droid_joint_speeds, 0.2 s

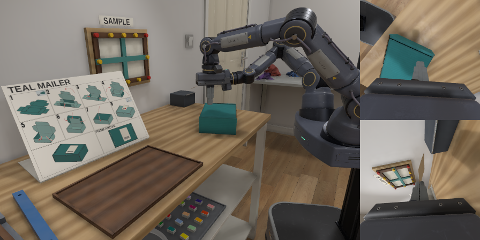R joints 59 47 63 118 -4 -37 -145, 604 -233 154, 97 19 -15, -17 6 -98, 0. L joints -10 47 14 63 -30 80 -44, 577 94 133, 0 0 -100, 95 30 0, 0. Torso joints 447. Base. Camera 530 1067 380, 17 -93 -32, -99 -17 -2

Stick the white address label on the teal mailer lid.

[-0.17, -0.01, 0.05, 0.61, -0.05, -0.38, -0.01, 1.00, 0.00, 0.00, 0.00, -0.01, 0.00, 0.01, 0.00, 1.00, -0.003, 0.000, 0.000, 0.00]
